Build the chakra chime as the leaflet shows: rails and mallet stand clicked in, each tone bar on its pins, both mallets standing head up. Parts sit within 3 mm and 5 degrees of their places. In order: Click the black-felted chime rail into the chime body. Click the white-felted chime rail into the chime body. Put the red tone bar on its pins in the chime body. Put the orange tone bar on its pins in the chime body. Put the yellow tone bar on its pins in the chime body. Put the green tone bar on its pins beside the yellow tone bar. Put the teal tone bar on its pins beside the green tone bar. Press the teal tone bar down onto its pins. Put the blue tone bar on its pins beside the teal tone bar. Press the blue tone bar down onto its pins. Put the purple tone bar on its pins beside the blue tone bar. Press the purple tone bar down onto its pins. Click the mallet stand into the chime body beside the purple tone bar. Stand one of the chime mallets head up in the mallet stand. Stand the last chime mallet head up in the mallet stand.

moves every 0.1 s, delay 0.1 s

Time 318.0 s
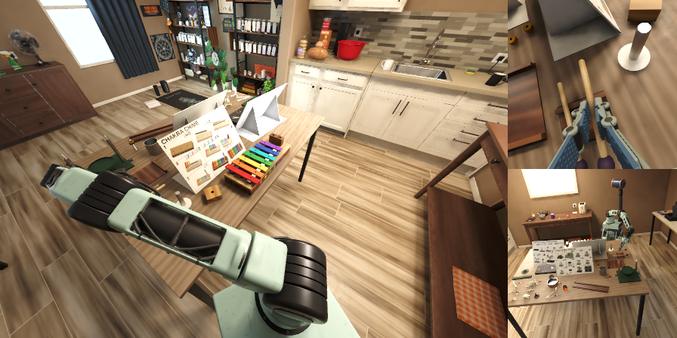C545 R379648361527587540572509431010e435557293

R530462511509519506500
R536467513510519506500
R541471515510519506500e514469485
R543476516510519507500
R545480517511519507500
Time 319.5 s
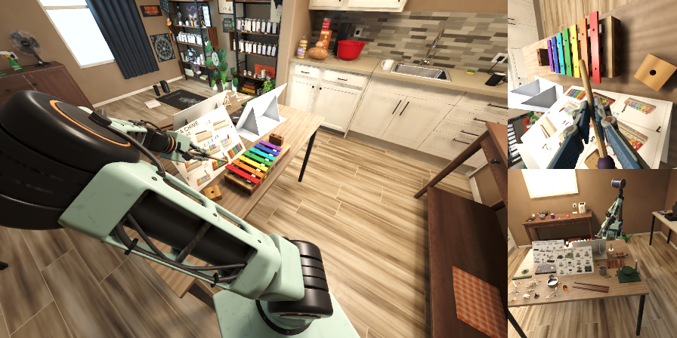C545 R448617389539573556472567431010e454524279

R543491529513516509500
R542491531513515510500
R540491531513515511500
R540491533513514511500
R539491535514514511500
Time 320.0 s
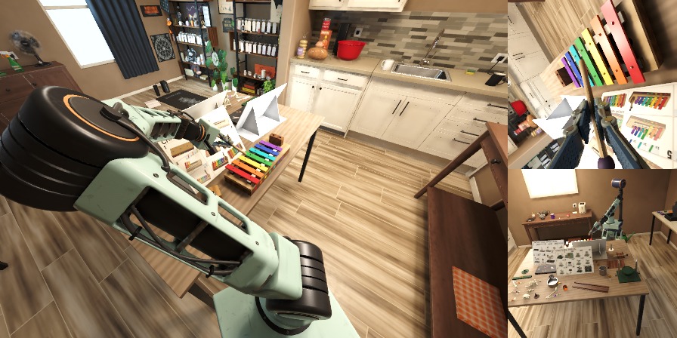C545 R474611407543567560439571465010e454527287

R537491536514514511500
R536491537514514511500
R535491538514513511500
R534492539514513511500
R533493540514513512500
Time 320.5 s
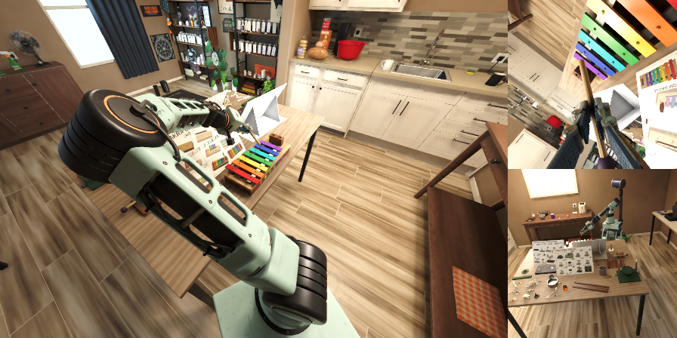C545 R493607425547561564421562498010e453532299

R533495541515512512500
R533497541515511512500
R532500541515511512500
R531505540515511513500
R529513537515511513500
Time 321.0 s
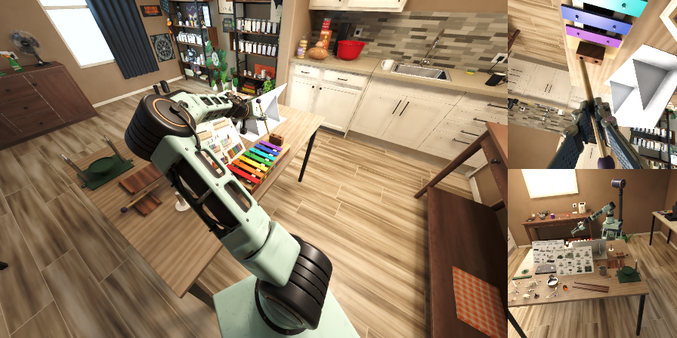C545 R513605450550553569414535536010e458544322

R527520533515510513500
R520525527513509512500
R514526520511507510500
R508522511508505507500
R503516505506503504500
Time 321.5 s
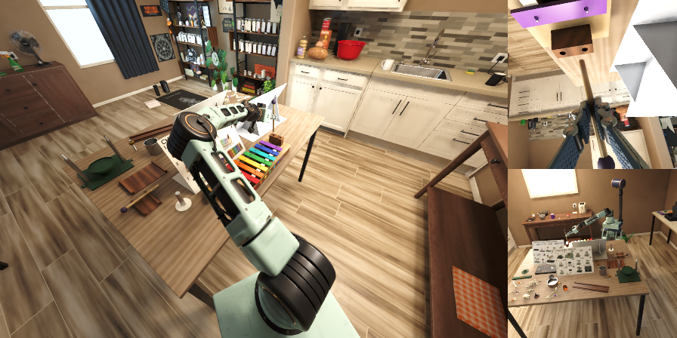C545 R525615464552547571417508556010e461558334

R500508502503501502500
hold
hold
R500501500
hold
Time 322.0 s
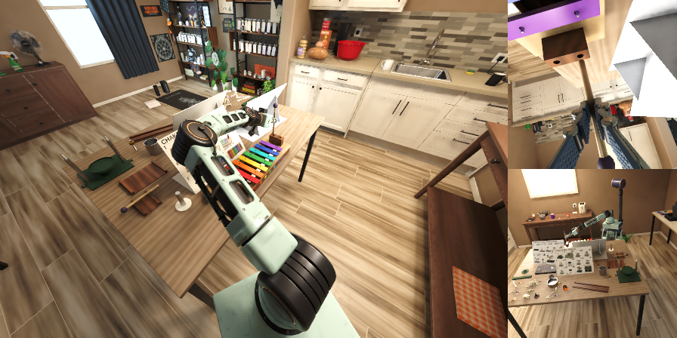C545 R526619465552545572418501558010e461562336

hold
R501501500500501501500
R502502501
R502503501
R501503501501500501500
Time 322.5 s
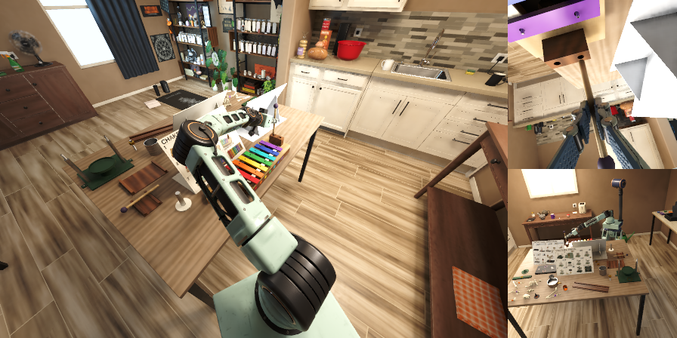C545 R526620466552546572419500559010e461563336

R500503500
R500502500500500500500
R500501500
hold
hold
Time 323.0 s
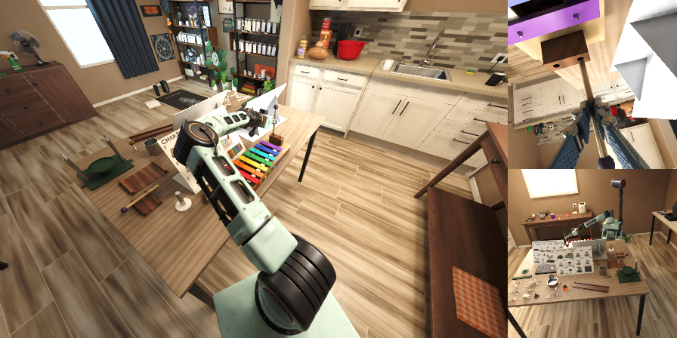C545 R527621466552546572419500559010e461563336

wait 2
R500501500
R500505500
R500509500
R500514500
R499519500
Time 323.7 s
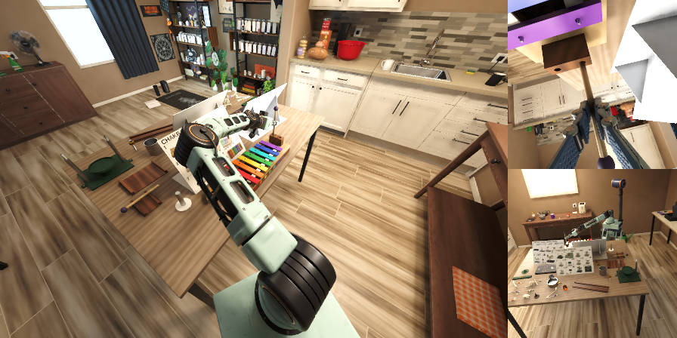C545 R527625466552546572419500559010e461566337

R499520500
R500518501
R500512500
R500507500
hold
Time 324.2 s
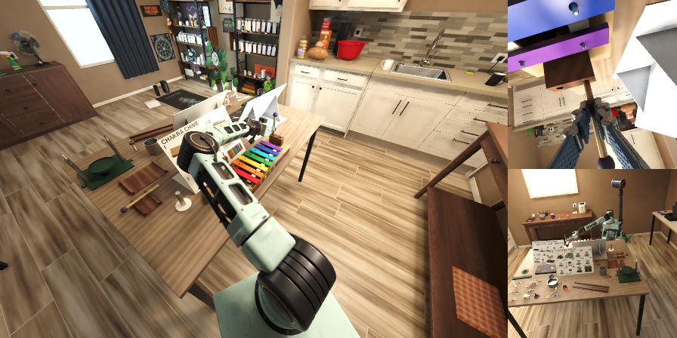C545 R526633466552546572419500559010e460572338

hold
R500501500500500500520
hold
hold
hold
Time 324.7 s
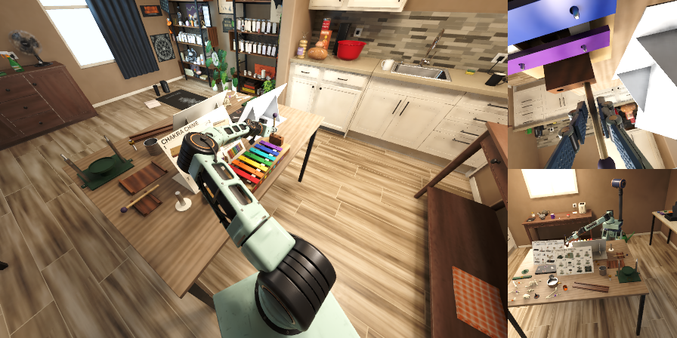C545 R526634466552546572419500559031e460572338

R500499499
R498498497
R495496493
R491492487499499499500
R487489482498498498500
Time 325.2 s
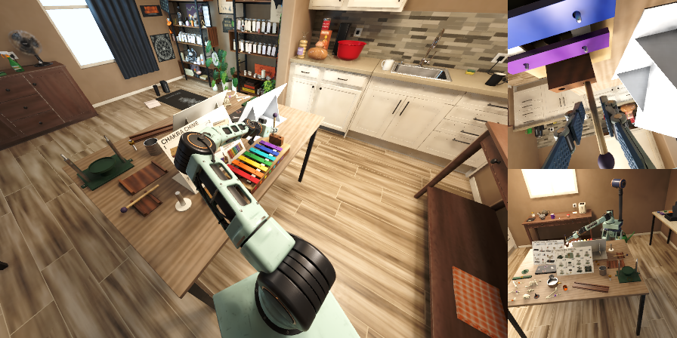C545 R525632464552546572419500558030e458571337

R483486476495496495500
R480486471492494491500
R478487468488492487500
R477489467486490485500
R477492466485488484500
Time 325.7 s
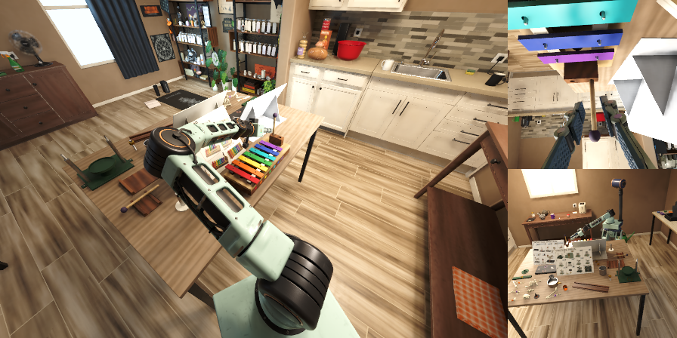C545 R514625449551548572414521547030e450560324

R476494465484487483500
R475496464483487482500
R475497464483486483500
R475498464484486483500
R476498464484486483500
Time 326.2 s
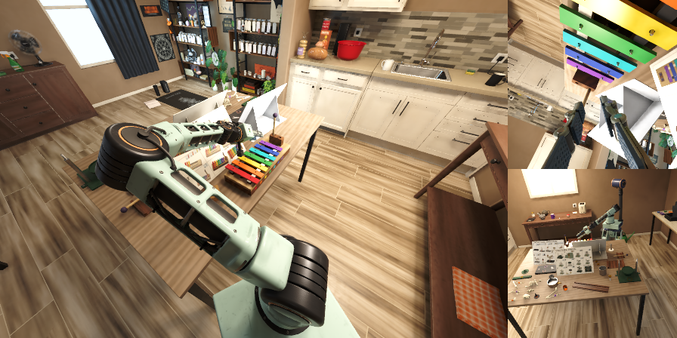C545 R499622427548554569420560508030e444545303

R476498464484486483500
R475499464485485484500
R475499464485485484500
R476499465485485484500
R478500469486486486500
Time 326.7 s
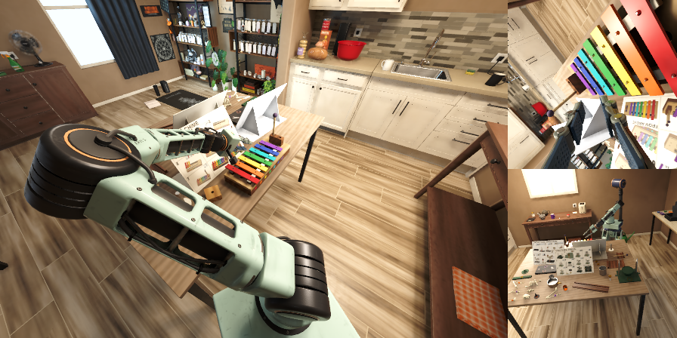C545 R487621409546559567442577472030e445537288

R482500473488488488500
R487499481492492491500e504492486
R492500488495495495500e502496491
R496500495497498497500
R499500499
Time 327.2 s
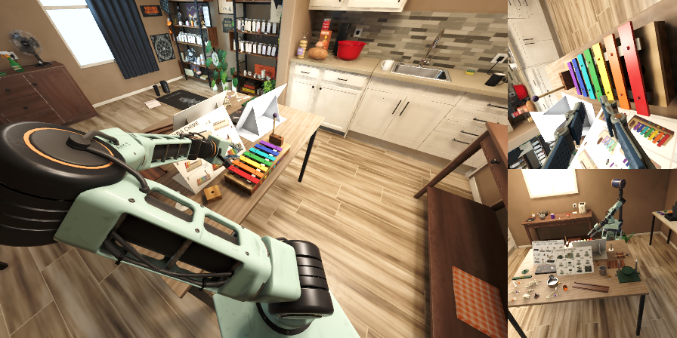C545 R480621398545562564462578451030e448531279

hold
hold
B499501500
B496504498
B490510495
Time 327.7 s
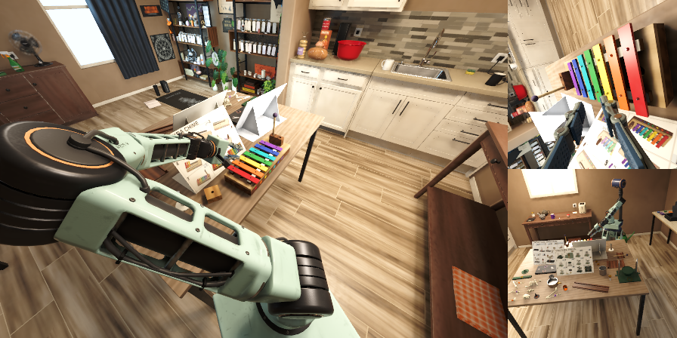C545 R479621398545562564463578450030e448531278

B482516492
B476523490
B471528487
B467531485
B465533484
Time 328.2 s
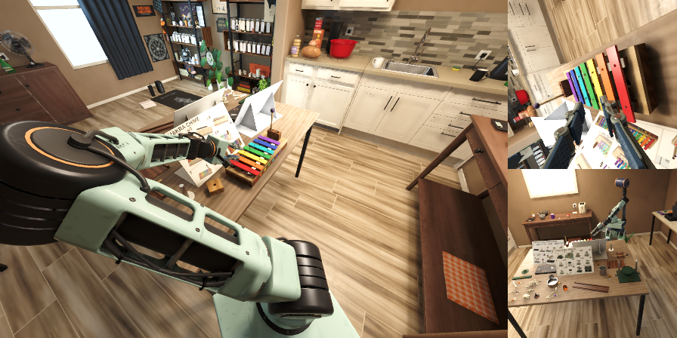C545 R479622398545562564463578450030e448531278

B465534484
B465533485
B467531486
B472527487
B477522489
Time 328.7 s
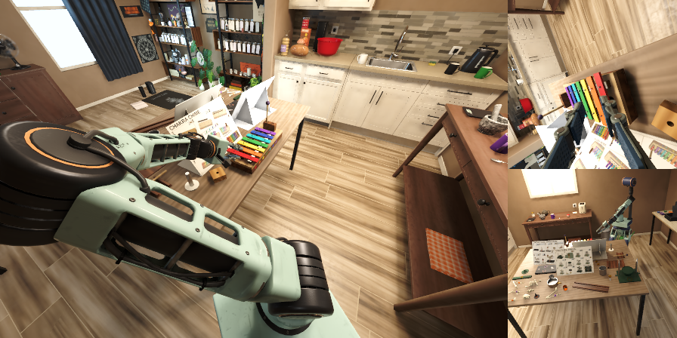C545 R479621398545562564463579450030e448531281

B483516492
B490510495
hold
B501504502
B502509504
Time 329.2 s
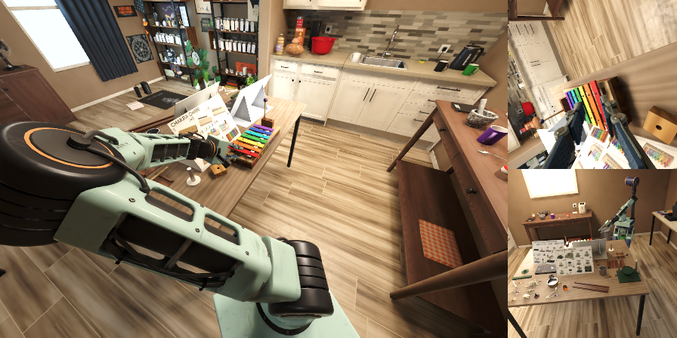C545 R479621398545562564463579450030e448531279

B502516506
B502521508
B503526510
B504530511
B504532512
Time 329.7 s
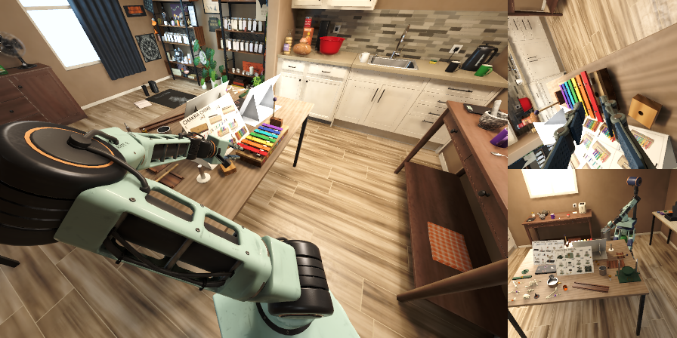C545 R479621398545562564463578450030e448531279

B504534513
B505535514
B505535514
B504534513
B504532512
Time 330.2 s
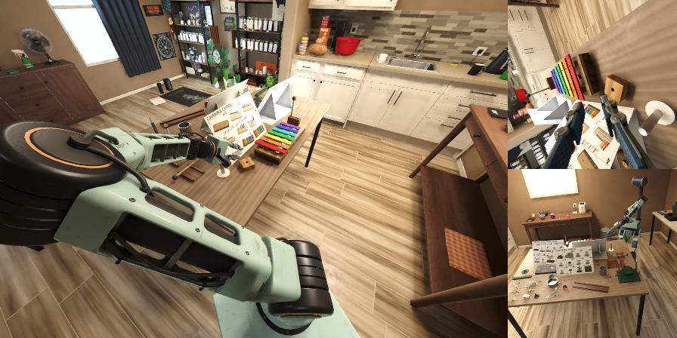C545 R479621398545562564463578450030e448531279

B504528511
B503524510
B502519508
B502514505
B502508503
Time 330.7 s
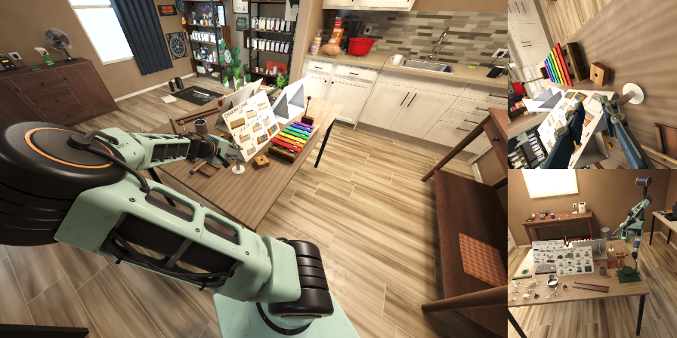C545 R479621398546562564463579450030e449531279

hold
hold
R496501501498498498500
R490503502496496496500
R483506504494492493500
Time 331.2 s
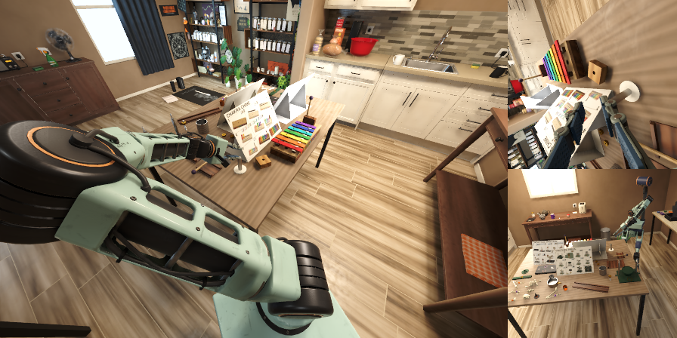C545 R477622398545563563467578447030e448531280

R477507506491489491500
R470509507488486488500
R465511508487484487500
R464512508487483487500
R464512509486482486500
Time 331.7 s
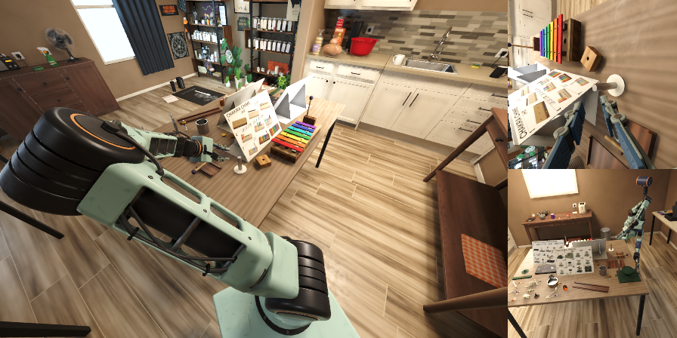C545 R463627402543566561496569428030e449531286

R465512509486481486500
R465513509487481487500
R465513509487482487500
R464513509487481487500
R465514509487481488500
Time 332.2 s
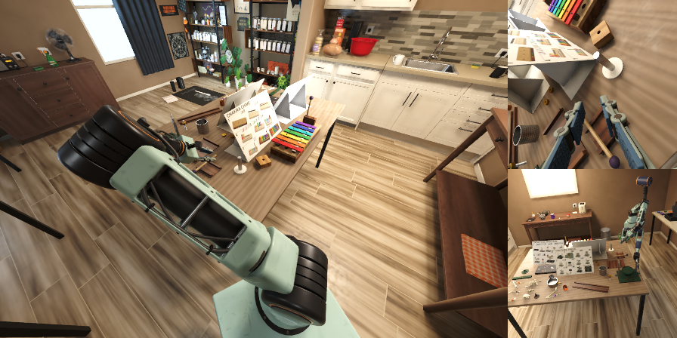C545 R443634407541570558539544419030e449537299

R466514509488481488500
R466516509488480488500
R468518509488480489500
R473517509489482490500
R478515509491485491500
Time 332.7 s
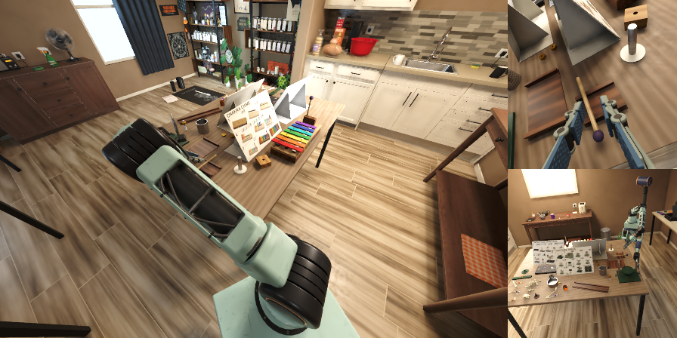C545 R425643412537575554573512433030e447548311

R485511506494489494500
R491508504497493497500
R496504502499496499500
hold
hold
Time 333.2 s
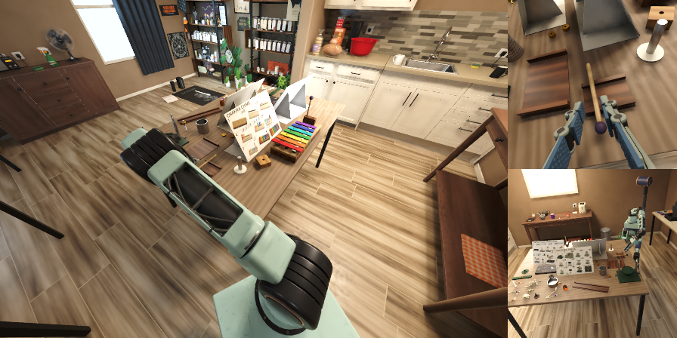C545 R419647414536577553583500444030e447556317

hold
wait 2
R499500500
hold
R499500500
hold
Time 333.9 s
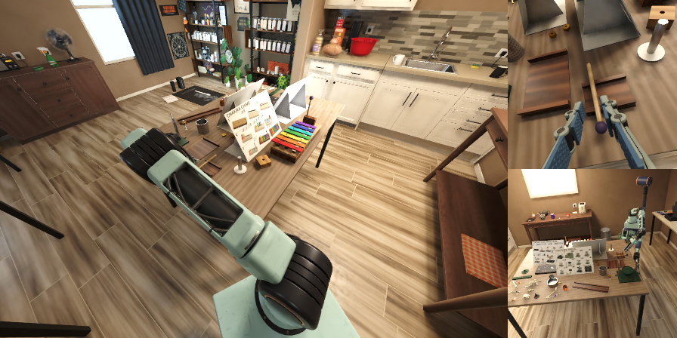C545 R418647414536577554583500444030e447556317

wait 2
R502504502
R505509505500501500500
R509516510499502500500
R512521514
R513525517500501500500
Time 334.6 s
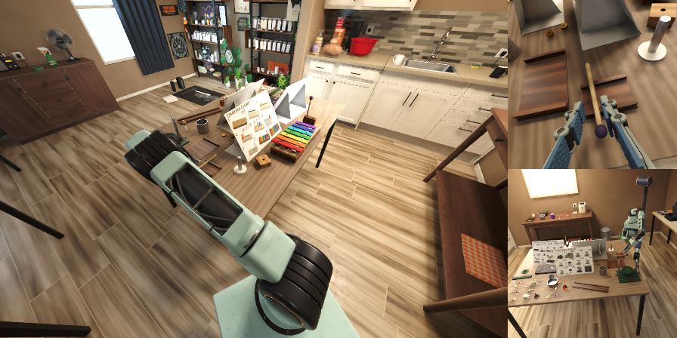C545 R421652417537577552582500443030e447561321

R513525517
R511521515500501500500
R508516511
R504510507
R502505504
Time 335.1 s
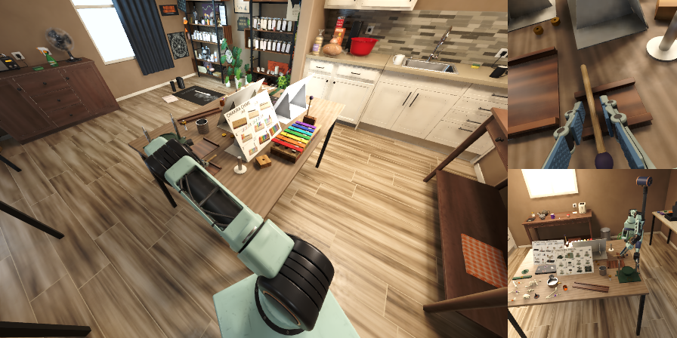C545 R427664425538577551581499441030e449570327

R501502502
hold
hold
hold
R500500500500500500470
hold
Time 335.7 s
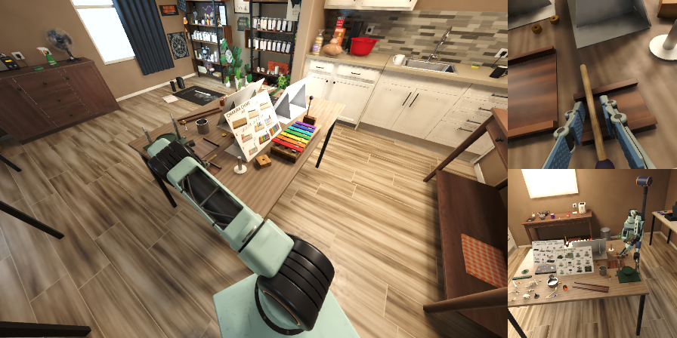C545 R428665426538577552581500442030e449571327

hold
hold
hold
hold
hold
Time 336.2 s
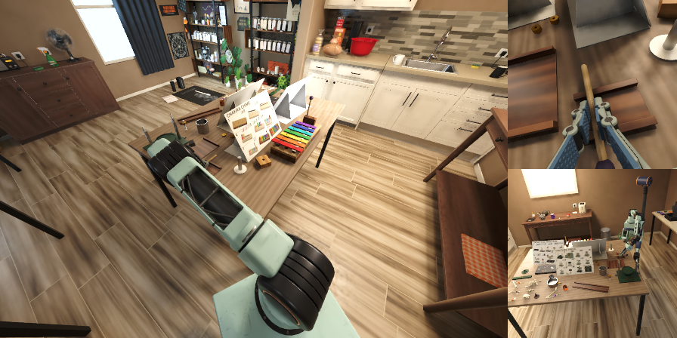C545 R428665426538577552581500441010e449571327

hold
R500495499
R500490499501500501500
R500480499502502505500
R501472499503504508500
